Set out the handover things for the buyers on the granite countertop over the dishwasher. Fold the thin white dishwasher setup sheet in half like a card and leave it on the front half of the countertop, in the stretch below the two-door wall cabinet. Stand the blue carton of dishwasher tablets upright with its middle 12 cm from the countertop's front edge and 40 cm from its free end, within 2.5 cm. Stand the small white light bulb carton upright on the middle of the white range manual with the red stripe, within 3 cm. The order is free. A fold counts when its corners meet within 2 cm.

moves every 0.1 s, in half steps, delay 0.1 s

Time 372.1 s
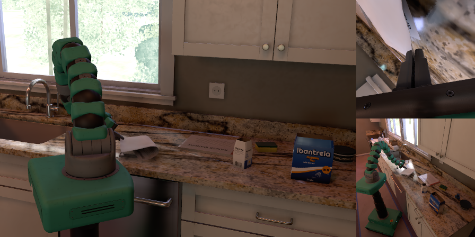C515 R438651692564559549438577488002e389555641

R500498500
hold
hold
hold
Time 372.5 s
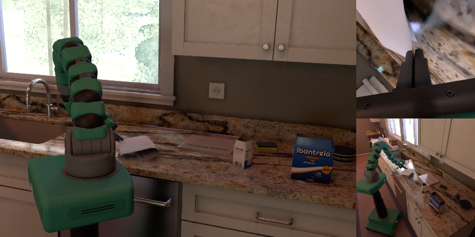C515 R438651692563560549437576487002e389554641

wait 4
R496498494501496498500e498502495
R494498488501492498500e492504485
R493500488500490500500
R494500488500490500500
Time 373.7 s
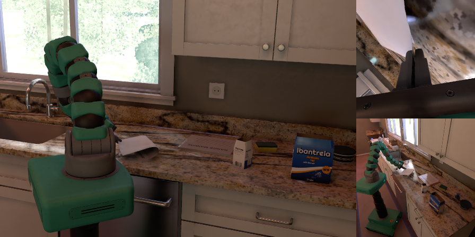C515 R436652688557559557439577480002e382557632

R493500488501490498500
R494500488500492500500
R498500490
R499500497498498499500
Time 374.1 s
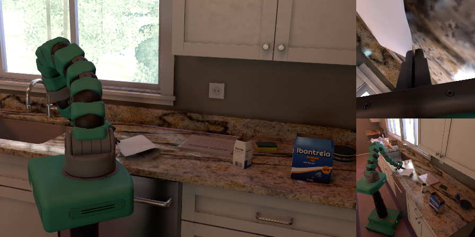C515 R435652685553559561441578477002e379559628

hold
R503498499500500500500
hold
R500498500
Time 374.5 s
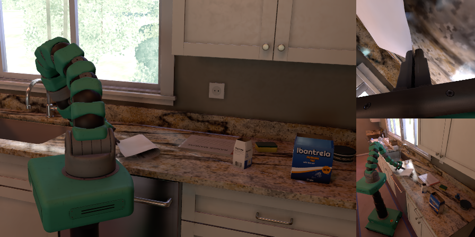C515 R435652685553559561442578476002e379559628

hold
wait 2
R500498500500500500534
hold
hold
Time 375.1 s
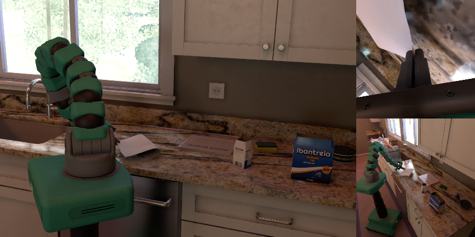C515 R435652685553559561442578476002e379559628

hold
hold
hold
hold
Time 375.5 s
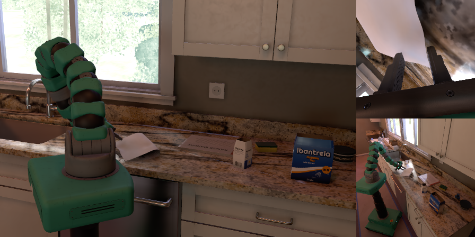C515 R435652685553559561442578476036e379559628

hold
hold
R493494497497500505500
R486490493496500509500
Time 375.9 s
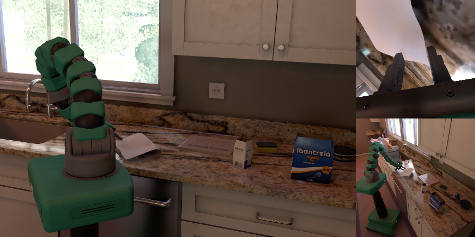C515 R435652685553559561441577476036e379558627

R484486492494500513500
R482486491491502514500
R484480488490502517500
R486474489488502521500
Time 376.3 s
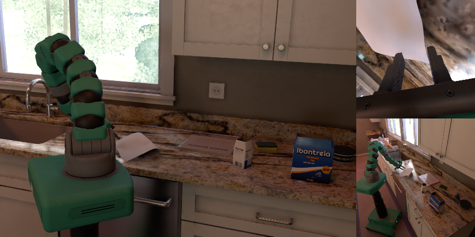C515 R431649683547567557434570473036e381550625

R495470482483502525500
R503462479483502527500
R510456474482504529500
R516458472481502531500
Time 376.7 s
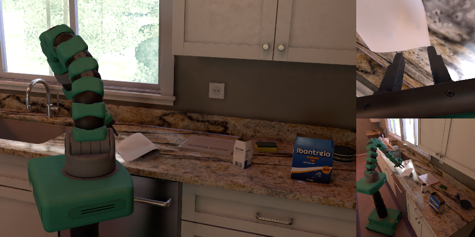C515 R430643679535580548422553467036e391535622

R533462465479498530500
R552470456478494527500
R570480451482490523500
R582488449484486519500
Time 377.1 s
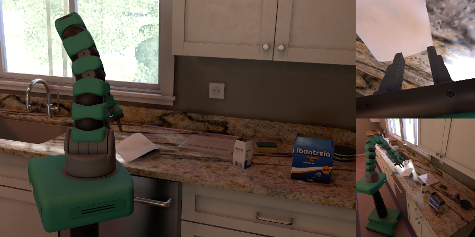C515 R438636670516592536414531459036e418521621

R590494448485484517500
R589496445486484515500e635482483
R587496444486484515500e622490481
R587496444484484515500e605494484
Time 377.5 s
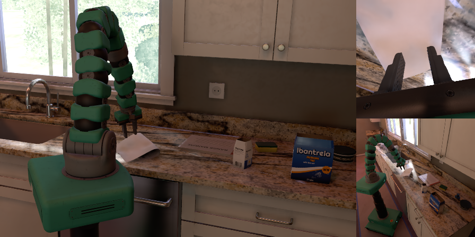C515 R456635658499596528417515447036e447516617

R580498450488484512500e587500489
R567498457489486510500e573500491
R549498468491490509500e554502495
R534498476493494505500e534504499
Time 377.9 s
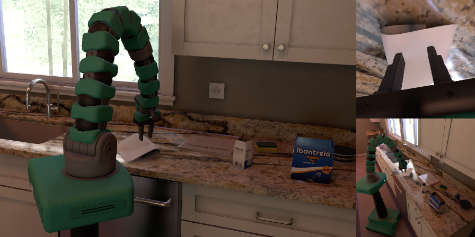C515 R471634648488597519423503437036e463516614

R518498486496498503500e518502500
hold
R502498501500500500500
hold
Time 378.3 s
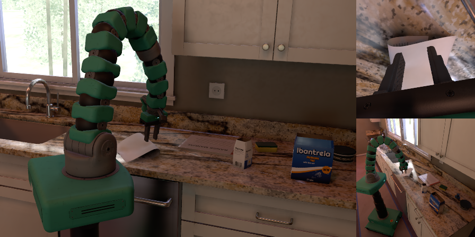C515 R474634646485597517424500435036e466516614

hold
hold
R496496505500494500540
R493498510501486503540
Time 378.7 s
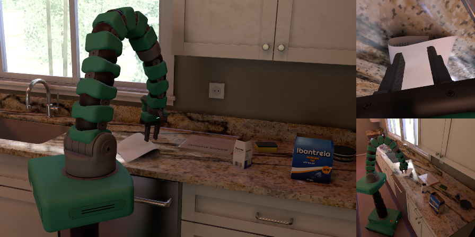C515 R474634646485597517425500434036e465516614

R490500517500480504540
R487500523502474505527e501512525
R481500526501468507500
R481502526501464507500
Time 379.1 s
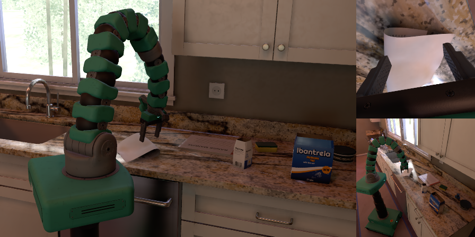C515 R472634650479597515436498423080e466517618

R483504527502464510500
R483502527502464510500e511520532
R483502527503464508500e504520533
R482502529503462508500
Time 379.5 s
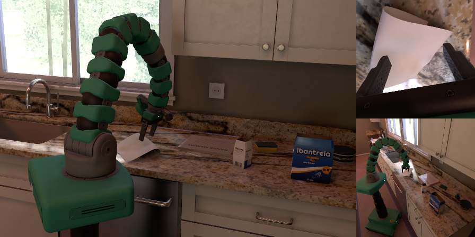C515 R467635657469595507463495407080e467522626

R483502527503464508500
R483504525502464510500
R483500527503464508500e500524538
R483502527502464510500
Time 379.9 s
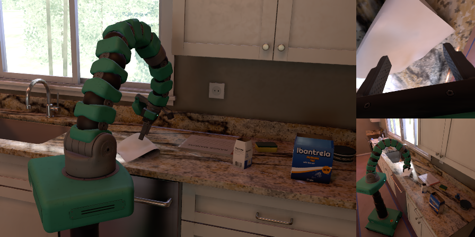C515 R464636663463593499491495401080e467526634

R483502527502464510500
R483502525503464508500
R483502527503464508500
R483502527502464510500
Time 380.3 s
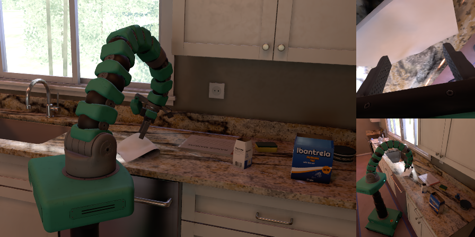C515 R460636669459591489518497402080e467531641

R487504527503466508500
R486506524501468507500
R488526516502476505500
R494544508502486505500
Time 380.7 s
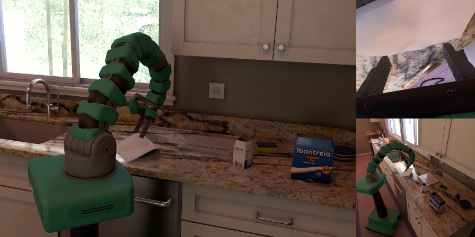C515 R458640675458589480541499409080e468538648

R499544502
R501534503
R509522504
R516510508
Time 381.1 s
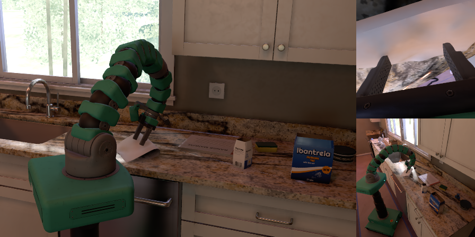C515 R459648675457588479543500410080e471545651

R523502511
R523498511
R524498509
R523500509
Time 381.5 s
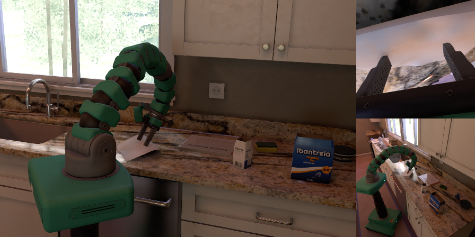C515 R464648678457588480543500410080e476547652

R523500511
R523498513
R523500511
R523500509
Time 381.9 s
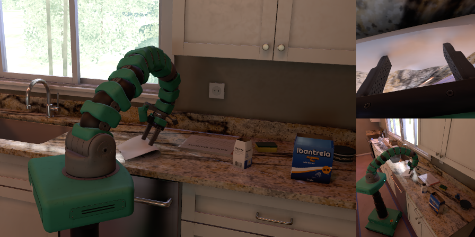C515 R469648680457588480543500410080e480549652

R520502510
R517502510
R518502509
R517502506
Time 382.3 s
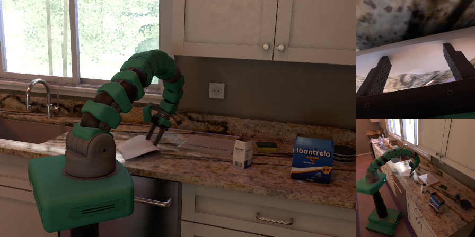C515 R474649683457588480543500410080e485552652

hold
R502500501
hold
hold
hold
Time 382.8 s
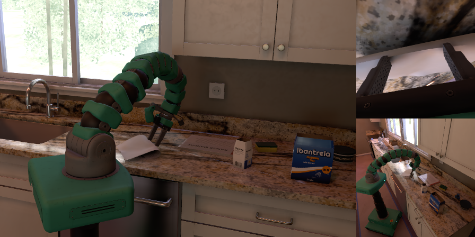C515 R475650683457588480543500410080e486553652

R498494499
R502482501
R500470500
R486466493500504500500
R464470483500508500500
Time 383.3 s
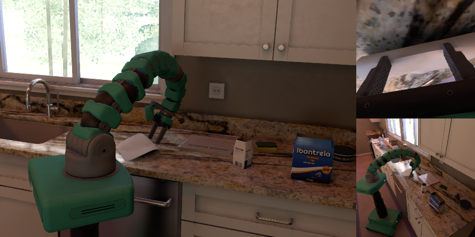C515 R475646683457588480542500409080e485549651

R444480473498508499500
R438492472498508499500
R447508477500508500500
R467516486500506500500
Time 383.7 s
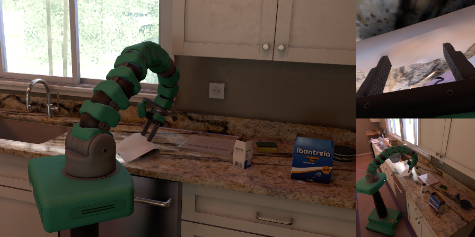C515 R464643678456588483536500407080e474543649

R482524491
R496524498
R506518501
R509512504500498500500
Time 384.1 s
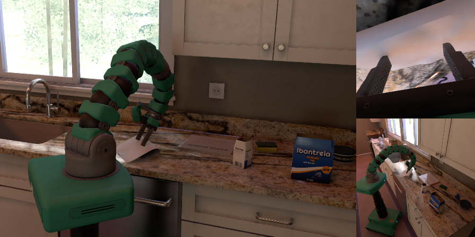C515 R461649676456588483535500406080e473546650

R513506506
R519502507501496498500
R519498507
R517500506502496501500
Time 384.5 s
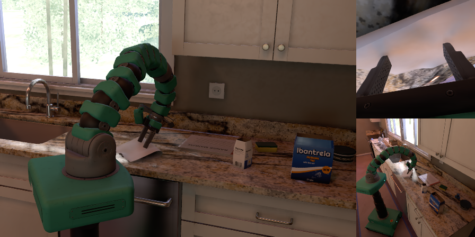C515 R464650678457588482537500407080e476548651

R518500504500496500500
R515500505500496500500
R507500503
hold
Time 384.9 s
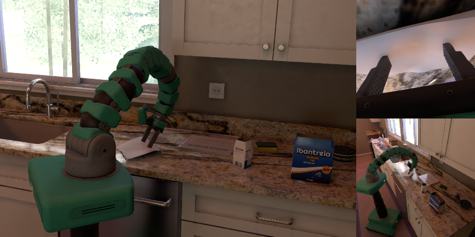C515 R468651679457588481539500408080e479550651

R500498500500500500500
hold
hold
hold
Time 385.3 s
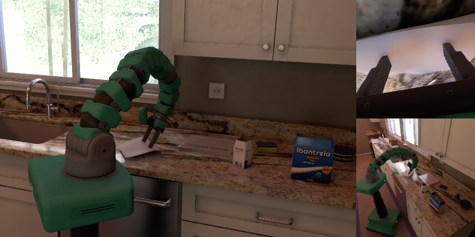C515 R468651679457588481539500408080e480550651

R490484497500502500500
R482476496
R475488492500504500500
R472508493500504500500
R480518495
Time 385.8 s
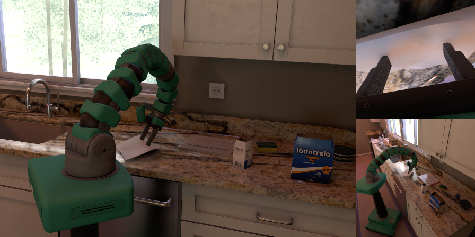C515 R464649678456588483537500407080e475548651

R495520497
R508514502
R513506504500498500500
R518502504
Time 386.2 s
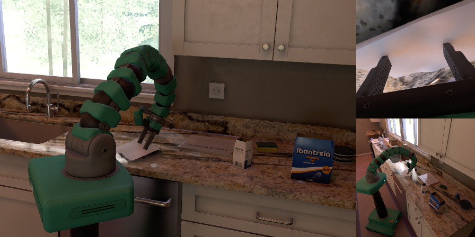C515 R464653678456588482537500407080e476551651

R520500505500498500500
R517496506500496500500
R515496505
R509496504
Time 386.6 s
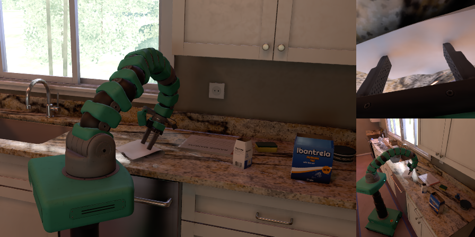C515 R468653680457588481540500408080e480553652

hold
hold
hold
hold
R498482499
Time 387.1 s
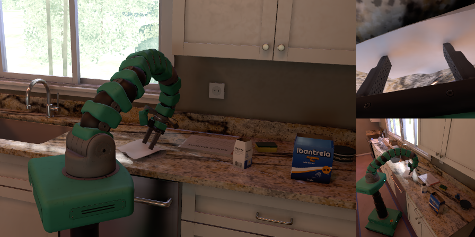C515 R468653680457588481539500408080e481553652

R497466496
R486456491501498498500
R473456483502494496500
R454472471503490495500
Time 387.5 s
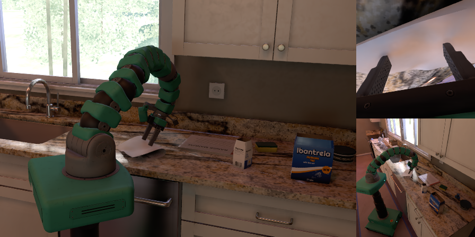C515 R467646679458589481540500408080e475545649

R440490462503486493500
R434504457502486492500
R436506458503486490500
R445518462503488493500
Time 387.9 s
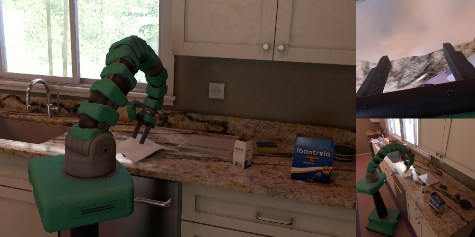C515 R455645671464591481548501412080e456539647

R453528469500492496500
R468528483499496497500
R481526489
R493514492
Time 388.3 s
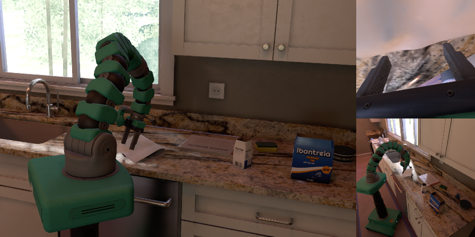C515 R446651665468593480552500415080e447542647

Re516492508
hold
R497498501
hold
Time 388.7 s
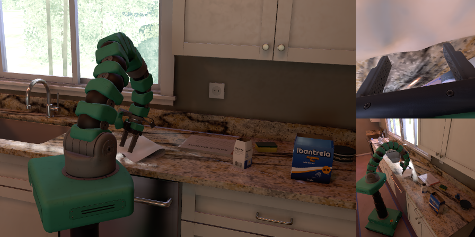C515 R445652665468593480553500415080e449541648

hold
hold
R500492500503506499517
R499486502504512495500
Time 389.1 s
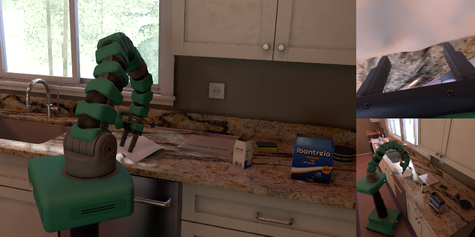C515 R445652665468593481551500414080e449540647

R499478502505518494500
R499472502508524493500
R504468502509528491500
R502466505510532489500
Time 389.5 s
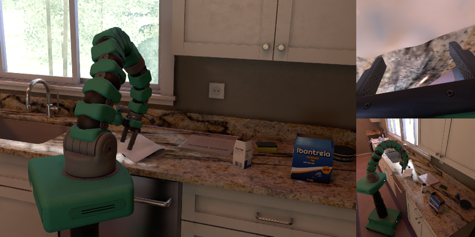C515 R446646665471595492536503407097e445534642

R502472505510532489500
R505482504510532489500
R505490509510532489500
R504494506510534489500
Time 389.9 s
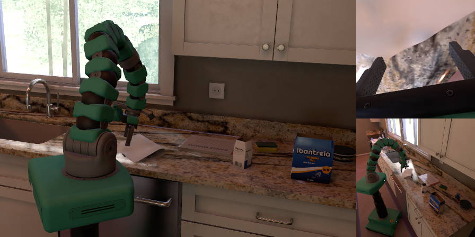C515 R446643667478597505512508401097e440528636

R505498507511534487500
R505498507511532487500e477490482
R505500503510532489500
R507500503510532489500
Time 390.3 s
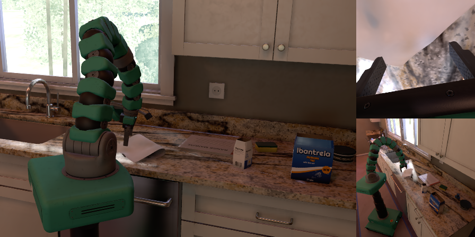C515 R448643668489598517488515402097e436526632

R506498505511534487500
R506498505511534487500
R507498503511532487500
R506496505511532487500
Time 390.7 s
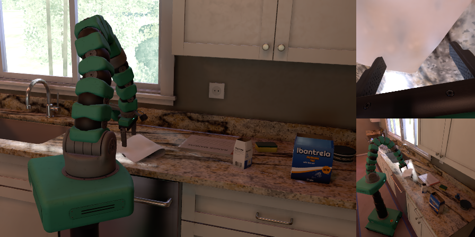C515 R449643669502597525466524409097e429526629

R506496505511532487500
R505498504510532489500
R507498503510534489500
R505498503512534488500
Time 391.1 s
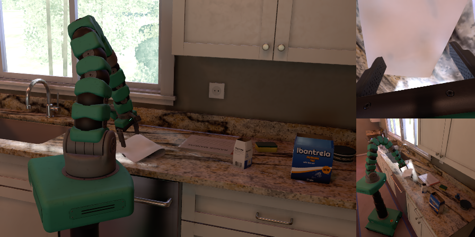C515 R451643670517594530447534423097e419529628

R504498502511532487500e429530490
R504500502510532489500
R504500502510532489500
R504500500510532489500
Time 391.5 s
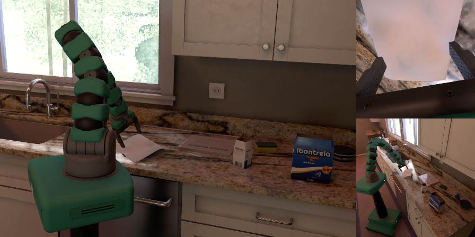C515 R453643670532589531433545441097e402538625

R503508499509528491500e434564481
R503518499506522492500e465546499
R502528501504512495500e489526513
R500532500e507516523
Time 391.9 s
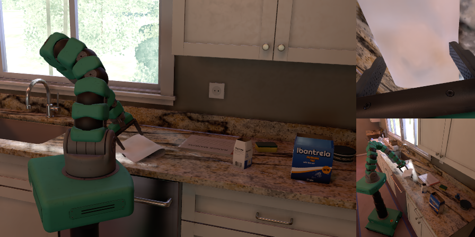C515 R454647670543586529427552455097e392548623

R500528500e513506524
R499518502e511504519
R498508499
hold
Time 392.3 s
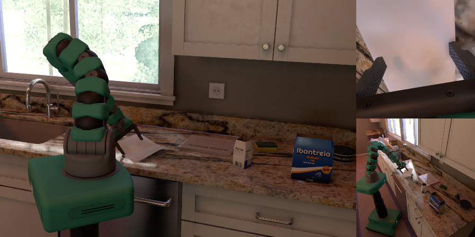C515 R454651670543586529427552455096e394549626

hold
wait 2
R508504506
R517504510
R522504515
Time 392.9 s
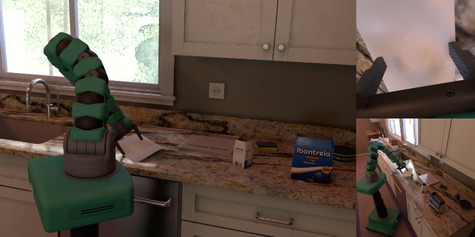C515 R455651671543586528427551454097e395549627

R522502515
R522502515
R522502515
R522502515
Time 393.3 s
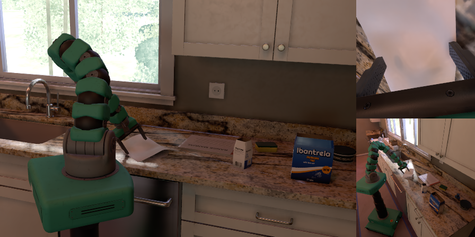C515 R459651673542586528427551455097e399550629

R524502516
R524502516
R522502515
R520502514
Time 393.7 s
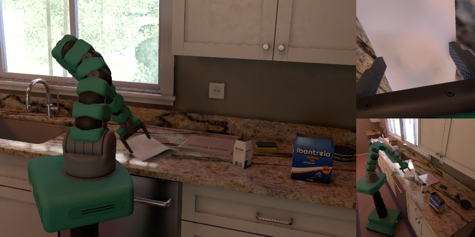C515 R464651676542586528427551454097e403551631

R518502513
R513502511
hold
R503502504
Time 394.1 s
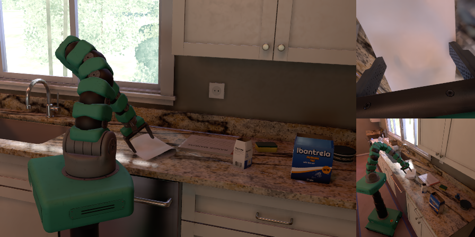C515 R467651678542586528427551455097e405551633

hold
R501502503501500498460
R501502503501500503460e516490512
R501504503501500507460e538474523
